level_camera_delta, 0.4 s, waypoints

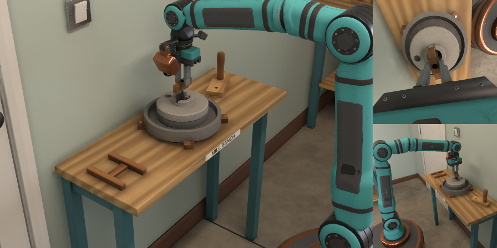R -15 828 1602, 1 100 1, 80 0 -60, 22. Base. Camera 994, 0 53 85, 100 0 0

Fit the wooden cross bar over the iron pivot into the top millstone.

R500519502500500501478 B500500500
